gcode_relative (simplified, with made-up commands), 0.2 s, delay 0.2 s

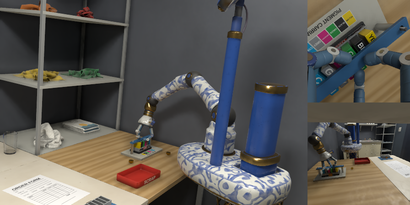R 606 60 81, -11 33 -94, 67 72 17, 22, tips 0 -20 132, 15 9 131, -17 11 132. Base. Camera -920 1199 687, 77 -61 -19, -60 -79 10

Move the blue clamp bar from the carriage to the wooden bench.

G91 G1 X0.9 Y-0.5 Z0.7 A0.0 B0.0 C0.0 S17.3
